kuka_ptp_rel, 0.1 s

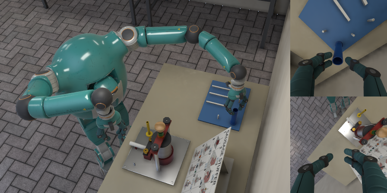R joints 129 57 -86 78 120 -103 -24, 490 -153 400, -1 0 -100, 26 96 0, 27, tips 0 -22 145, 12 22 147, -12 21 147. L joints 83 73 -76 62 -78 73 81, 584 465 119, 15 -7 -99, 25 97 -3, 32, tips 0 25 145, 12 -24 147, -12 -24 147. Torso joints 467. Base. Camera 1176 -390 1463, -55 32 -77, 60 79 -10

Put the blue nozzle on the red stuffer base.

R: GRIP(27.3)
L: PTP_REL {A1 -0.13, A2 0.12, A3 -0.01, A4 0.24, A5 -0.01, A6 -0.14, A7 0.08}
L: GRIP(22.3)
L: SET_thumb({thumb_x 0.0, thumb_y -1.0, thumb_z 0.0})
L: SET_index({index_x 0.0, index_y 1.0, index_z 0.0})
L: SET_middle({middle_x 0.0, middle_y 1.0, middle_z 0.0})
